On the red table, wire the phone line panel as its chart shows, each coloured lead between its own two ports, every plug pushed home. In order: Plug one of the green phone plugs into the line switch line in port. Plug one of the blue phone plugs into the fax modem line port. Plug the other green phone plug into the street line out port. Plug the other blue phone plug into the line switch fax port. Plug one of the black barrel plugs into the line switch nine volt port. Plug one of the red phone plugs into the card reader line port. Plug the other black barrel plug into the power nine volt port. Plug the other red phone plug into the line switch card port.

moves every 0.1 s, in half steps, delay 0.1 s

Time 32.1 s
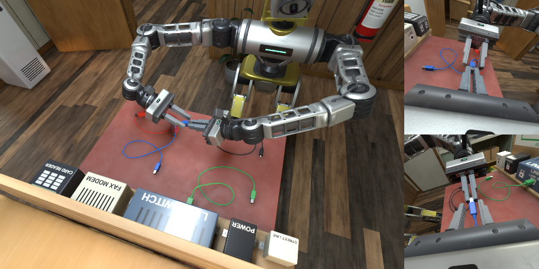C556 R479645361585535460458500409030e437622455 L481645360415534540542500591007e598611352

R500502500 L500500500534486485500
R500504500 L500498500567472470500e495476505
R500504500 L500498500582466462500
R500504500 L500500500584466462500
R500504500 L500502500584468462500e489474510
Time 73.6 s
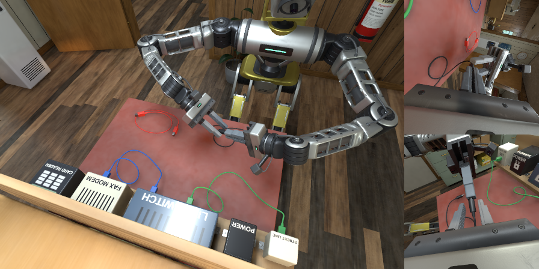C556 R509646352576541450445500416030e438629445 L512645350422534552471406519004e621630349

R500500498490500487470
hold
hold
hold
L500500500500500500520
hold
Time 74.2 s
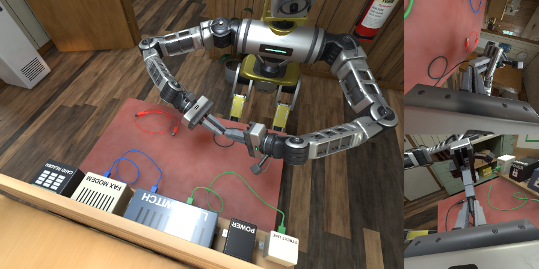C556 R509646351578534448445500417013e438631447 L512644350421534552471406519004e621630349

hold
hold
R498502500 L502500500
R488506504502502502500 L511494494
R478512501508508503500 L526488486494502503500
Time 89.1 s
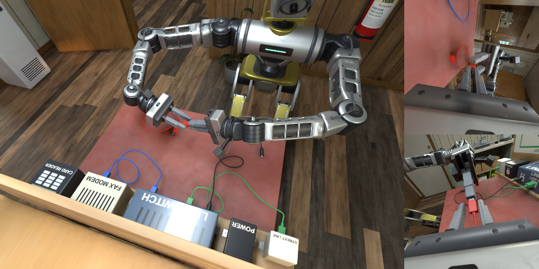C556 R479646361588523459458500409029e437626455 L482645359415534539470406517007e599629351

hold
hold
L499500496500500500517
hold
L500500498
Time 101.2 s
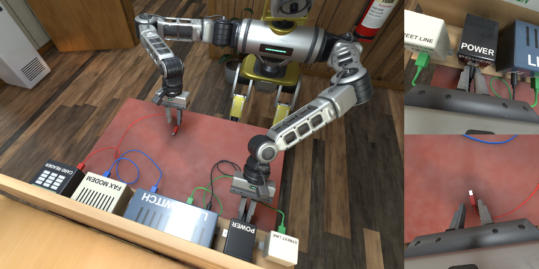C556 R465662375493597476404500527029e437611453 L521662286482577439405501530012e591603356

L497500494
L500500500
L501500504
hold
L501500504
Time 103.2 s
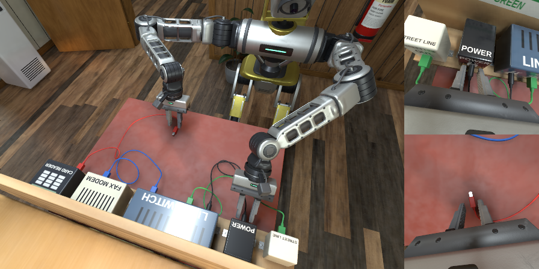C556 R464668374494597476403500526029e437613452 L522657287481576439405500530026e594598356

R499528496500498500500 L507434521
R500520498 L505434523
R500512498 L507444521
R500508498500500500471 L506458517
L504474514
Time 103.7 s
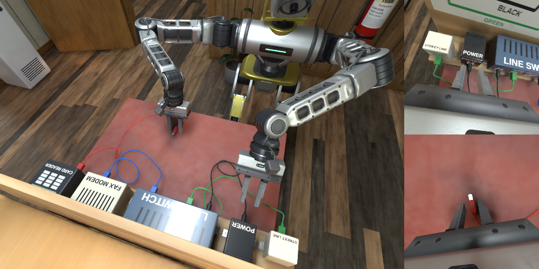C556 R464673373494597476403500525014e437614451 L524641293480576439405500530026e598589359

L503486508
hold
L500498500
hold
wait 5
R498500502
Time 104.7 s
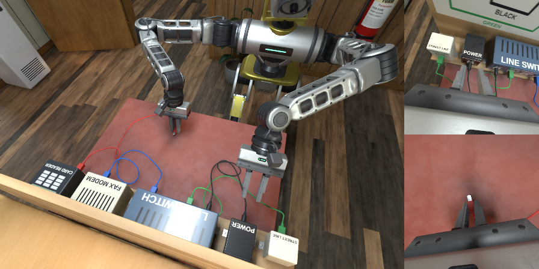C556 R464673373494597476403500525013e437614451 L524639294481577439405500530026e599587359

hold
hold
R501486504 L495502511504508499500
R503468508500496500500 L487504524508520499500
R507442509500486498500 L478504542514536498500
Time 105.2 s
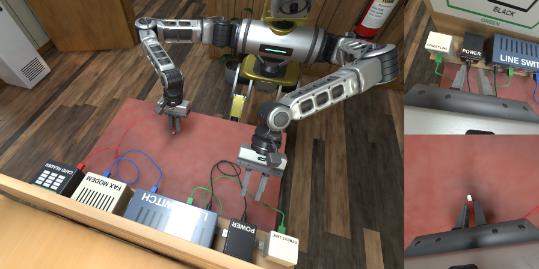C556 R464670374494597476403500524013e437613453 L523640297477578442407499537026e600588358

R513422508501474496500 L470506557518550497500
R520426497499456492500 L462508572519560503500
R524442486498438488500 L457508581517568508500
R525460478494430487500e502490488 L457506581512572512500
R525472476490430487500e502490488 L455504581509572519500
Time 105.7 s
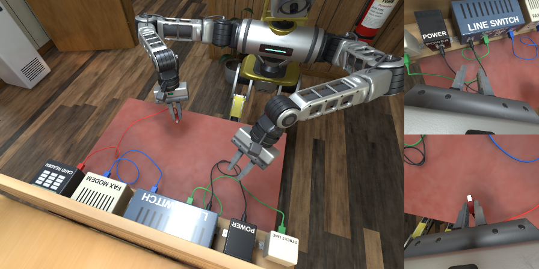C556 R470652372514596476403508478013e438610453 L512641316449583477443488581026e608595354

R525478474484432488500 L455502583506570525500
R524482472480432487500 L455502583500568532500
R522486473478432487500 L455502583495564539500
R522490473474436487500 L453502583494560543500
R519492477476446489500 L451500584491556548500
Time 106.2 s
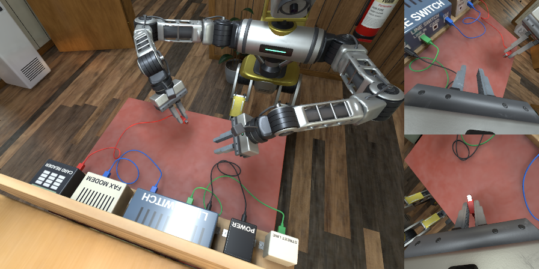C556 R476648365541588476437508422013e438611448 L500642340424562518507482598026e611615349

R514494482479458491500 L451500582487550550500
R508496487485472494500 L453502571488538546500
R505500493492484497500 L455506555491526536500
R504500497496494499500 L467508535495514521500
L476506519
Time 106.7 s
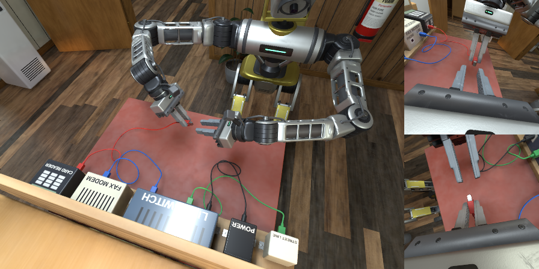C556 R479647362551583476458500409013e438613445 L488643357415535539542499591026e604634351

R500500500 L489504508
L496502503500500500500
hold
hold
L488506504
L477510509
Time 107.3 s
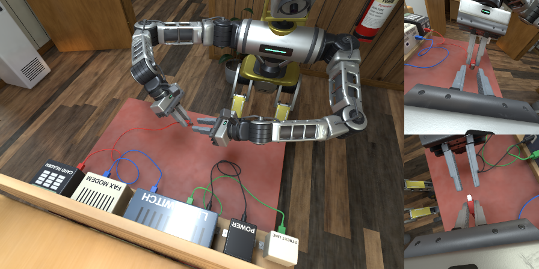C556 R479647362551583476458500409013e438613445 L486643358415534539542500591026e603635351

L477510511
L487506506500500500474
L494504503
hold
R502500502500498500500
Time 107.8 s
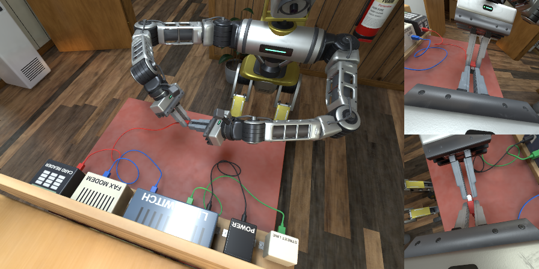C556 R478647361551583476457500410013e438613445 L482645360415534540542500591007e599636353

R502500502500498500517
hold
hold
hold
R500500500498500498500 L500500500506498497500
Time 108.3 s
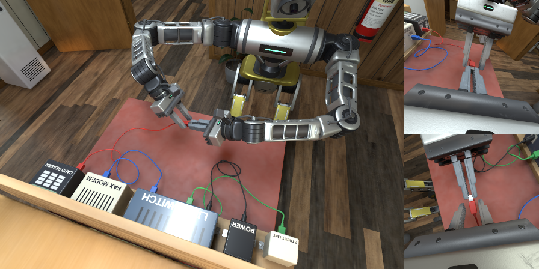C556 R479647362551583476458500409030e438613445 L482645360415534539542500591007e599636353

R500500500492500485500 L500500500536486485500
R500500500488500471500 L500500500567472470500e503474494
R500500500485500466500 L500500500580468463500
R502500498483500464500 L500498500584466462500
R502500498483500464500 L500500500584466462500
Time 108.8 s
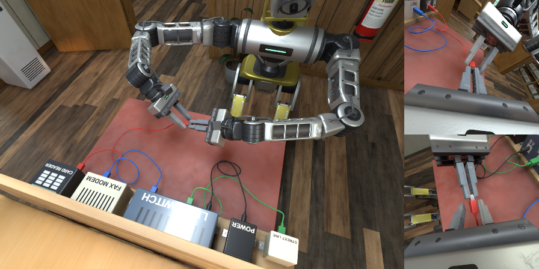C556 R479647362567567469458500409030e437618451 L482645360415534539517447583007e600630351

R502500500485500464500 L500500500584466462500
R502500500485500464500 L500500498584466462500
R500500500485500468500 L500500498580468465500
R500500500489500479500 L502500500555478474500
R502500500494500489470 L502498500527490488500
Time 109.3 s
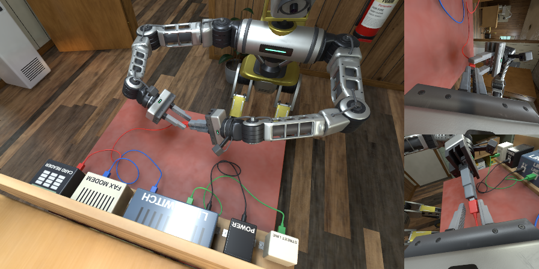C556 R479647362583540461458500409030e437623455 L482645360415534539475407527007e600625351

L500500500510496497500
hold
hold
L499500496498500500517
hold
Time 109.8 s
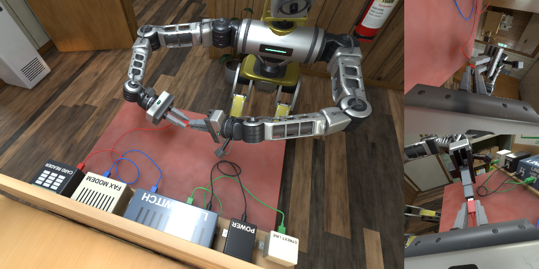C556 R479647361585535460457500410017e437623455 L482645360415534540469406514007e600624351

R502500502
L500500500500500500500
R498502500 L502498500
R486506500504502501500 L511494494
R475512497509508505500 L525488488
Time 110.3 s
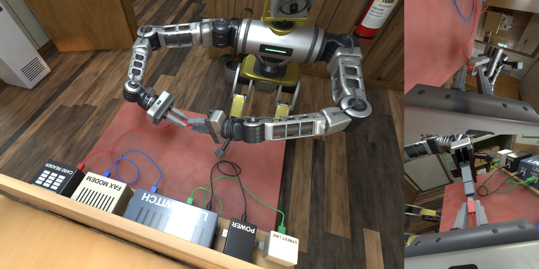C556 R478648361585535460457501410017e437623455 L483645359415534539469406514024e601623351

R476516475520522513500 L546478481
R481518452531538522500 L565466475500500500503
R489518433536552525500 L580456469
R489516423534560526500 L584452468
R491514420527564522500e507456453 L582450468
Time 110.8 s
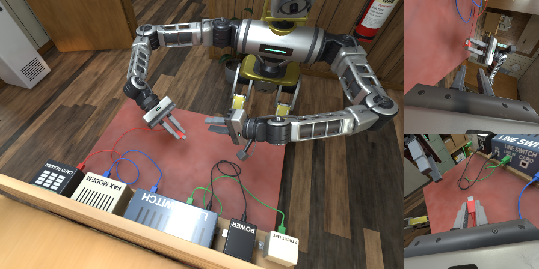C556 R473652350562559448430512430017e437621452 L499636353414534539469406514027e614620349

R493512420521566519500e513442446 L579450471
R495508424510566517500e520440439 L567458476
R494508428504564514500e525452434 L550468481
R494510428500560512500e529464431 L537476487
R493512424493560511500e532492423 L525484490
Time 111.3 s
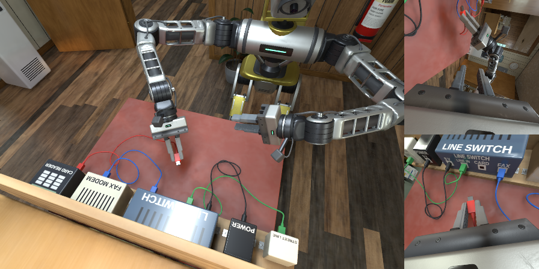C556 R472655329515573434401506484017e441608436 L517625346414534539469406514027e630615350

R495514422487560510500e538510414 L517490494
R494522426485552506500 L508494497
R493528434484538504500
R492530455490522503500 L500500500
R494524475
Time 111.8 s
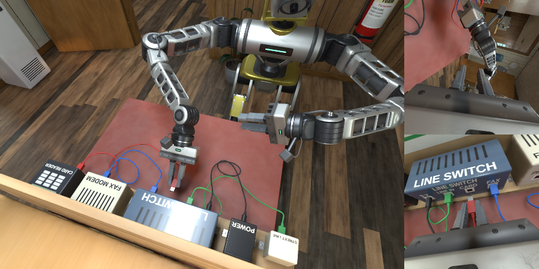C556 R470661309478565427404500529017e452610413 L520623345415534539469406514027e633614351

R496514488498502500500
hold
hold
hold
R497502494
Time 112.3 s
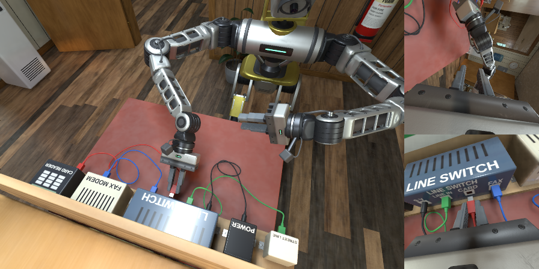C556 R469663307477564427405500530017e453612412 L520623345415534539469406514027e633614351

R496502486
R496500486
R496500488
R496500488
R496500488
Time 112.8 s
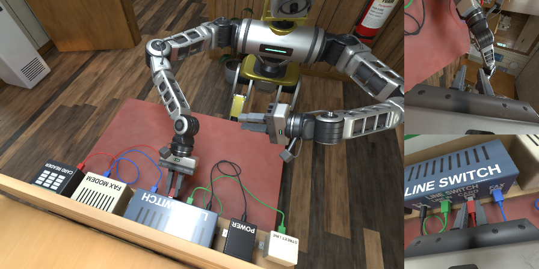C556 R468663304477564427405500530017e454612410 L520623345415534539469406514027e633614351

hold
hold
hold
hold
R497502494
R497502490
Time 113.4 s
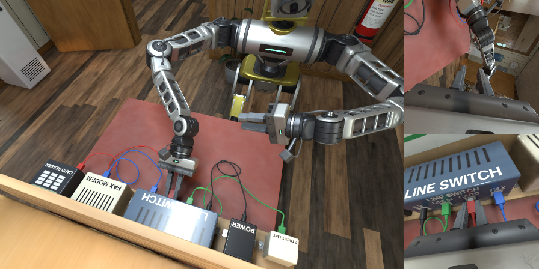C556 R468663303477564427405500530017e455612409 L520623345415534539469406514027e633614351

R496502488
R494502485
R494502485
R494502487
hold
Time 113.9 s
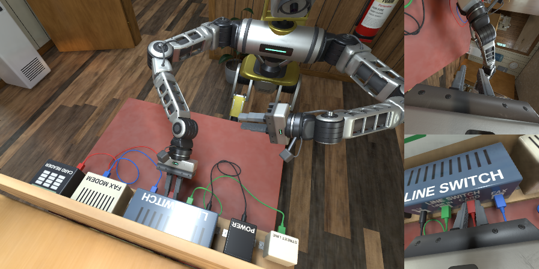C556 R467663301477565427405500530017e456612408 L520623345415534539469406514027e633614351

R498502498
R500502502
R501502504
hold
hold
R500500500500500500500
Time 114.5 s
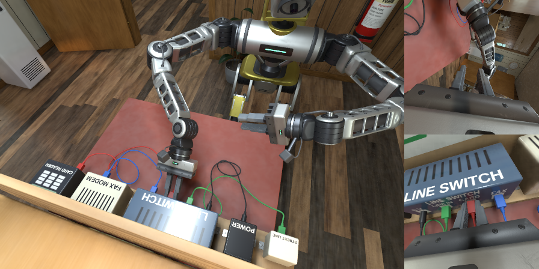C556 R467663301477564427405500530017e456613408 L520623345415534539469406514027e633614351

hold
hold
hold
R500500502500500500512
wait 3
R500498500
R501488506502500500500
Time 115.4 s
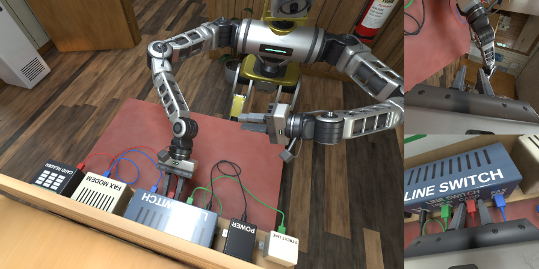C556 R467663302477564427405500530029e455613408 L520623345415534539469406514027e633614351

R504474514
R508452525
R511436537500502500500
R515424550
R519422564e478460545
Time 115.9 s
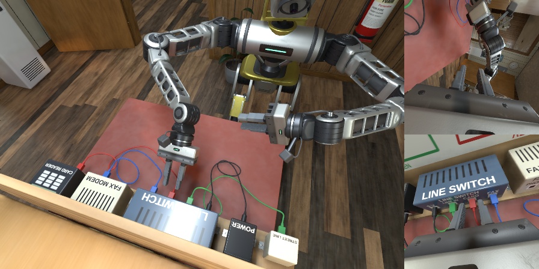C556 R470649310477564427405500530029e452606415 L520623345415534539469406514027e633614351

R523428576e479458551
R525436579
R522450572
R518464558
R514476540
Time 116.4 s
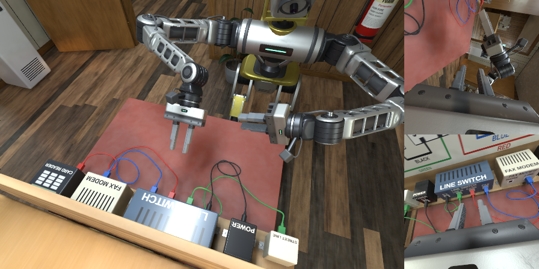C556 R476632330477564427405500530029e446598428 L520623345415534539469406514027e633614351

R508486525
R502496512
hold
R502500500
hold
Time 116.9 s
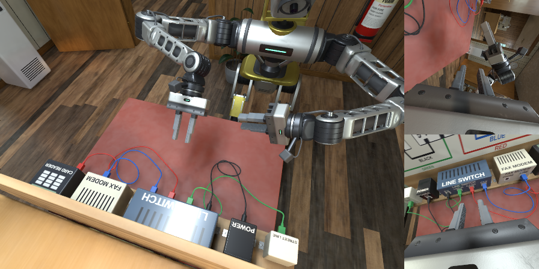C556 R477631333477565427405500530029e446598430 L520623345415534539469406514027e633614351

hold
hold
hold
hold
hold
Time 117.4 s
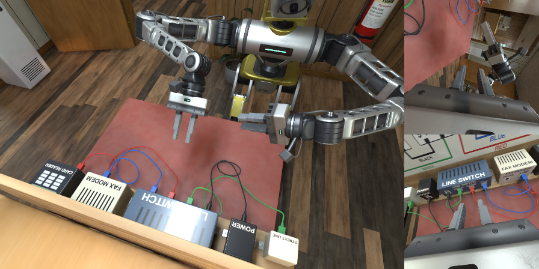C556 R477631333477565427405500530029e446598430 L520623345415534539469406514027e633614351

hold
hold
hold
hold
hold
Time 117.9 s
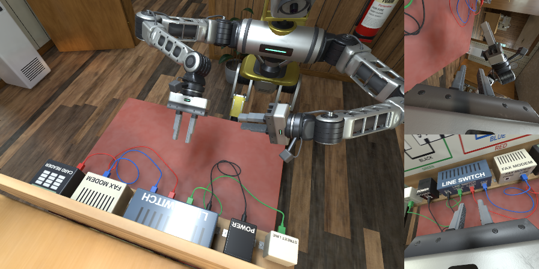C556 R477631333477565427405500530029e446598430 L520623345415534539469406514027e633614351

done
